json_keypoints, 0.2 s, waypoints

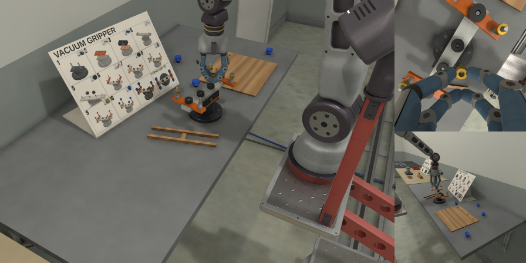R 678 -58 172, 0 -1 -100, -89 -45 0, 12, tips 19 -12 146, 18 16 146, -18 7 146, -18 -4 147. Base. Camera 270 809 750, 36 -67 -65, -88 -47 0
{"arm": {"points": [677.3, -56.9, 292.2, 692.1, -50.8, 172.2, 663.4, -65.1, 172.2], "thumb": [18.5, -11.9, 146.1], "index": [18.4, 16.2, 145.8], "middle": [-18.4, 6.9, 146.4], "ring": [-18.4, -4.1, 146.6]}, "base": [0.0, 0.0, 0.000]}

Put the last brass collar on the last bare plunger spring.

{"arm": {"points": [671.1, 1.0, 292.6, 680.2, 4.5, 172.6, 662.1, -4.1, 172.7], "thumb": [18.5, -3.7, 143.3], "index": [18.4, 5.5, 141.4], "middle": [-18.4, -6.8, 140.3], "ring": [-18.4, 9.7, 139.9]}, "base": [0.0, -0.2, 0.000]}
